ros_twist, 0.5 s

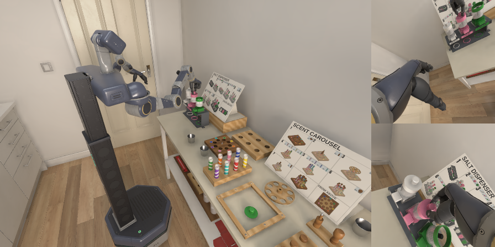R 686 83 253, 0 0 -100, 96 27 0, 9, tips 16 28 125, 16 59 125, 7 45 63, -10 43 56, -22 42 50. L 352 368 326, 0 0 -100, -100 0 0, 96, tips 15 12 123, 21 -106 124, 4 -106 125, -13 -107 122, -28 -104 102. Base. Camera -231 -1010 803, 51 69 -51, 79 -61 -4

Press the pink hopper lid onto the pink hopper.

right_twist: {linear: {x: 0.001, y: 0.000, z: -0.006}, angular: {x: 0.00, y: 0.00, z: 0.00}}
right_gripper: {position: 0.000}
right_thumb: {thumb_x: 0.000, thumb_y: 0.000, thumb_z: 0.000}
right_index: {index_x: 0.000, index_y: 0.000, index_z: 0.000}
right_middle: {middle_x: 0.000, middle_y: 0.000, middle_z: 0.000}
right_ring: {ring_x: 0.000, ring_y: 0.000, ring_z: 0.000}
right_little: {little_x: 0.000, little_y: 0.000, little_z: 0.000}
left_twist: {linear: {x: 0.000, y: 0.000, z: 0.000}, angular: {x: 0.00, y: 0.00, z: 0.00}}
left_gripper: {position: 0.096}
left_thumb: {thumb_x: 0.000, thumb_y: 0.000, thumb_z: 0.000}
left_index: {index_x: 0.000, index_y: 0.000, index_z: 0.000}
left_middle: {middle_x: 0.000, middle_y: 0.000, middle_z: 0.000}
left_ring: {ring_x: 0.000, ring_y: 0.000, ring_z: 0.000}
left_little: {little_x: 0.000, little_y: 0.000, little_z: 0.000}
cmd_vel: {linear: {x: 0.000, y: 0.000}, angular: {z: 0.000}}
